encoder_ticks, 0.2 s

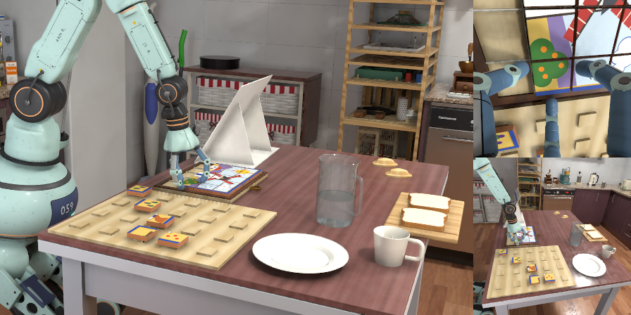R joints -6 12 130 3 17 44, 373 54 35, 17 6 -98, 75 -66 9, 62, tips 0 -40 147, 35 20 147, -32 18 146. Torso joints 176. Base. Camera 852 -1445 527, -22 94 -26, 97 23 4
1975,2181,3531,2087,2241,2547,62,0,-40,147,35,20,147,-32,18,146,176,0,0,2048

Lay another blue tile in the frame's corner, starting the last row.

1975,2181,3531,2086,2241,2549,66,0,-41,147,36,20,147,-35,20,146,176,0,0,2048
